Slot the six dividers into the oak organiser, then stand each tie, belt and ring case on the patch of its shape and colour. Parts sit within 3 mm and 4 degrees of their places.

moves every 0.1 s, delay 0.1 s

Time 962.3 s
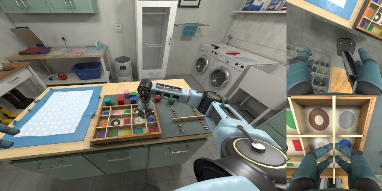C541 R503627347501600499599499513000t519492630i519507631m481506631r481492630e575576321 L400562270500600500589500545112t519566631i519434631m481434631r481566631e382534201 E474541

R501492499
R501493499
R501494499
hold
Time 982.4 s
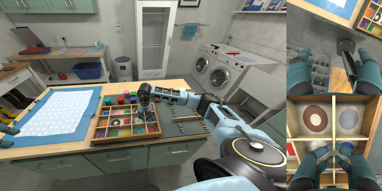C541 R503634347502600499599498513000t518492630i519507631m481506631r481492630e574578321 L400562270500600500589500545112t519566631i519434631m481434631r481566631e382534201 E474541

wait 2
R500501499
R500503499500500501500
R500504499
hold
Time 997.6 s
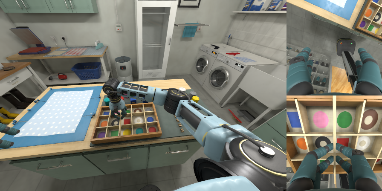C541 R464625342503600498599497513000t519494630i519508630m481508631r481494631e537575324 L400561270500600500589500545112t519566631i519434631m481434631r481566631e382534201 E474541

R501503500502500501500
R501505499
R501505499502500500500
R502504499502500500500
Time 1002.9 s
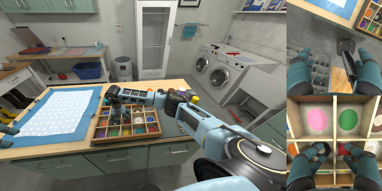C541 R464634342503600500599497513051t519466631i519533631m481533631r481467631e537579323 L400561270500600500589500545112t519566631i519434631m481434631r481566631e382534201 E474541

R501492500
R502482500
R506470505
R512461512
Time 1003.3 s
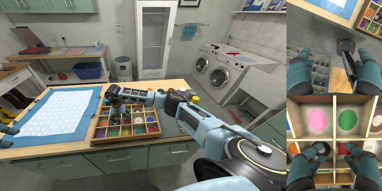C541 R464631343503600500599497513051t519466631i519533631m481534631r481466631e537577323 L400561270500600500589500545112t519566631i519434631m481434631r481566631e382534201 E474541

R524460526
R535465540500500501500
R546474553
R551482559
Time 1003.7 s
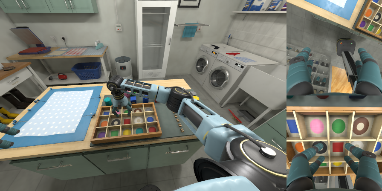C541 R473619353502600500599498513051t519466631i519533631m481534631r481466631e543571326 L400561270500600500589500545112t519566631i519434631m481434631r481566631e382534201 E474541

R551490558500501501500
R548495554
R547499554
R548502555501500501500
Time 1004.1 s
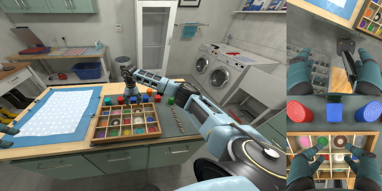C541 R486617369501600499599499512051t519466631i519533631m481534631r481466631e549568327 L400561270500600500589500545112t519566631i519434631m481434631r481566631e382534201 E474541

R548505555
R544508550501500501500
R536513540
R526516529
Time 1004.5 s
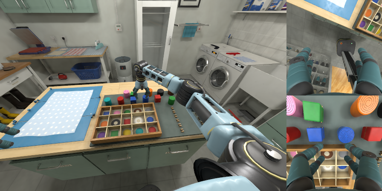C541 R500618386500600499599500512051t519466631i519533631m481534631r481466631e548566327 L400561270500600500589500545112t519566631i519434631m481434631r481566631e382534201 E474541

R516513517
R508508507
R504503502
R502501499501500500500
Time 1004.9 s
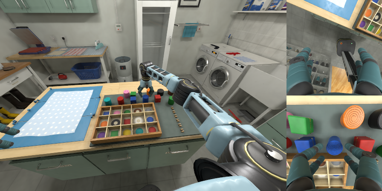C541 R505622392500600499599500512051t519466631i519533631m481534631r481466631e546566327 L400561270500600500589500545112t519566631i519434631m481434631r481566631e382534201 E474541

hold
hold
hold
hold
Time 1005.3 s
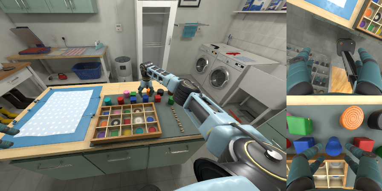C541 R505623392500600500599500512051t519466631i519533631m481534631r481466631e546566327 L400561270500600500589500545112t519566631i519434631m481434631r481566631e382534201 E474541

hold
R500499498
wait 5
R500507498
R500514499
R500518499
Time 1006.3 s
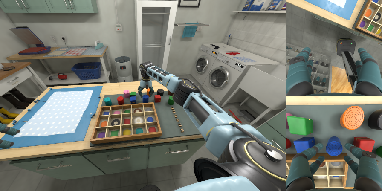C541 R505623392500600500599500512051t519466631i519533631m481534631r481466631e546567327 L400561270500600500589500545112t519566631i519434631m481434631r481566631e382534201 E474541

R500517499
hold
R501506498
hold
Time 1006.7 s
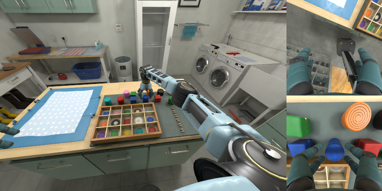C541 R505628392500600500599500512051t519466631i519533631m481534631r481466631e545568327 L400561270500600500589500545112t519566631i519434631m481434631r481566631e382534201 E474541

hold
hold
Rt500506500i500495500m500494500r500505500
Rt500510500m500490500
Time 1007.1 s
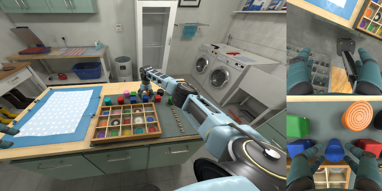C541 R505629392500600500599500512050t519467631i519533631m481534631r481467631e545568327 L400561270500600500589500545112t519566631i519434631m481434631r481566631e382534201 E474541

Rt500505500i500495500m500494500r500505500
Rt500505500i500495500m500495500r500506500
Rt500503500i500495500m500496500r500506500
Rt500504499i500494499m500494499r500506499
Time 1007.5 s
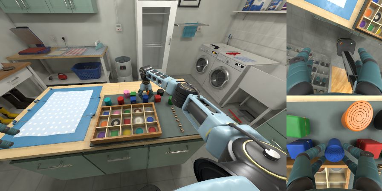C541 R505629392500600500599500512036t519474631i519527631m481526631r481473632e545568327 L400561270500600500589500545112t519566631i519434631m481434631r481566631e382534201 E474541

Rt500511497i500483495m500482495r500517495
Rt500518494i500474490m500473490r500526490
R501498498t500515495i500478492m500476491r500523491
R501492498t500512496i500482494m500481493r500519493
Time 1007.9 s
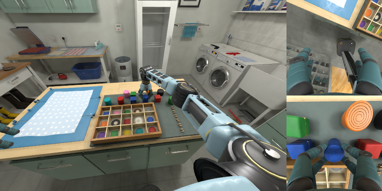C541 R505629392500600500599500512030t519477630i519523630m481523631r481476631e545568327 L400561270500600500589500545112t519566631i519434631m481434631r481566631e382534201 E474541

R501483498t499509498i500485496m500484495r500515496
R501473497t499508498i500487496m500486495r500513496
R501464494t499507499i500489497m500487497r500511497
R503459483t500507498i500490497m500488496r500510497
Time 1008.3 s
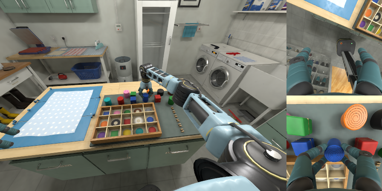C541 R505622392500600500599500512031t519477630i519524631m481524631r481476631e547566327 L400561270500600500589500545112t519566631i519434631m481434631r481566631e382534201 E474541

R506458470t500506498i500491497m500489497
R509465451t500506499i500492498m500490497r500509498
R512474435
R513485428t499507498i500490497m500488496r500511497
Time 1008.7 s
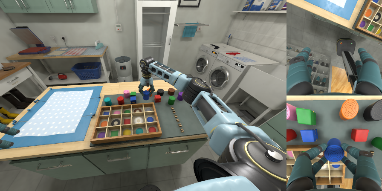C541 R506611380500600501599500512031t519476631i519524631m481524631r481476631e562565327 L400561270500600500589500545112t519566631i519434631m481434631r481566631e382534201 E474541

R513494426m500488497
R513505427t499506498m500489497r500510497
R512514430i500491498
R510526441t500507498i500490497m500488496r500511496
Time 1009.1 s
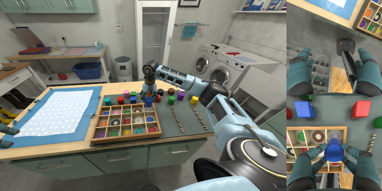C541 R511611356500600502599500512031t519476630i519524630m481524631r481476631e578567322 L400561270500600500589500545112t519566631i519434631m481434631r481566631e382534201 E474541

R508534455t500509498i500488497m500486496r500513496
R505539472
R503538486i500487496m500485495r500514496
R501532494
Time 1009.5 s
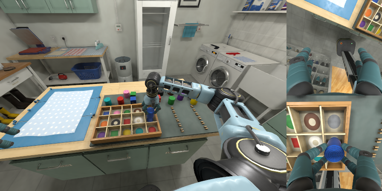C541 R512621347500600500599500512031t519477630i519524630m481524631r481476630e583570319 L400561270500600500589500545112t519566631i519434631m481434631r481566631e382534201 E474541

R501524498m500486496r500513497
R501515498t500508498i500488497r500512497
Ri500489497m500487496
hold
